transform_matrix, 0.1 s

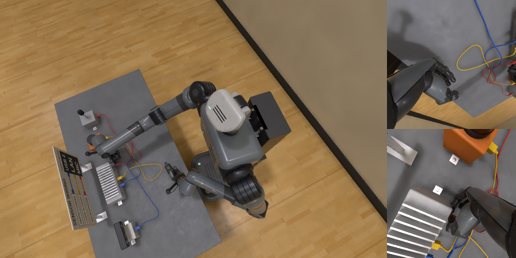R 665 -159 41, -2 77 -64, -4 -64 -77, 0, tips 17 33 108, 25 55 110, 6 45 63, -14 43 56. L 359 -40 102, 31 -94 -11, -2 -12 99, 22, tips 17 -28 123, 25 -66 125, 6 -66 125, -13 -41 66. Base. Camera 244 238 1287, -8 -35 -93, -95 31 -4
right matrix: 0.999 -0.041 -0.020 0.665 -0.011 -0.639 0.769 -0.159 -0.044 -0.768 -0.639 0.041; gripper: 0.000; thumb: 0.017 0.033 0.108; index: 0.025 0.055 0.110; middle: 0.006 0.045 0.063; ring: -0.014 0.043 0.056
left matrix: 0.950 -0.021 0.311 0.359 0.306 -0.124 -0.944 -0.040 0.058 0.992 -0.112 0.102; gripper: 0.022; thumb: 0.017 -0.028 0.123; index: 0.025 -0.066 0.125; middle: 0.006 -0.066 0.125; ring: -0.013 -0.041 0.066
base: 0.000 0.000 0.000

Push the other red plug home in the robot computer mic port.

right matrix: 1.000 -0.011 0.005 0.667 -0.011 -0.636 0.772 -0.159 -0.005 -0.772 -0.636 0.041; thumb: 0.020 0.044 0.103; index: 0.024 0.044 0.103; ring: -0.013 0.043 0.056
left matrix: 0.950 -0.021 0.311 0.359 0.306 -0.124 -0.944 -0.040 0.058 0.992 -0.111 0.102; thumb: 0.017 -0.027 0.123
